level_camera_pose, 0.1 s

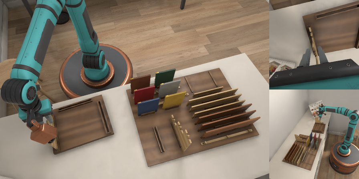R -385 801 311, 3 100 -9, 94 1 34, 26. Base. Camera 930, -1 86 50, 100 1 0
R404700328503600491594501534026 B500500500

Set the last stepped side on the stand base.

R411686328
